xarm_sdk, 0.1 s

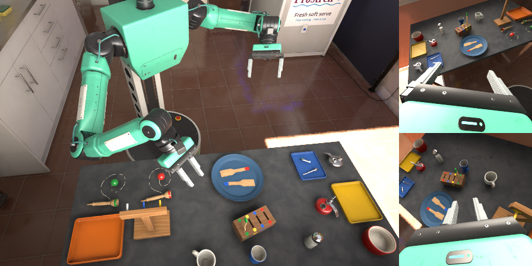R 726 -282 241, 64 14 -76, 15 -99 -6, 36. L 563 226 289, 53 -60 -60, -83 -50 -25, 110. Camera 992 -497 896, -47 41 -78, 64 76 1
right.set_servo_cartesian([726.4, -281.6, 241.5, -175.5, -40.6, 5.7])
right.set_gripper_position(277)
left.set_servo_cartesian([562.8, 225.8, 289.4, -157.7, -49.6, -76.4])
left.set_gripper_position(850)

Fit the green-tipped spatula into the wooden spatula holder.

right.set_servo_cartesian([769.1, -251.3, 227.8, -177.0, -37.8, -2.3])
left.set_servo_cartesian([562.8, 225.8, 289.2, -157.7, -49.7, -76.5])
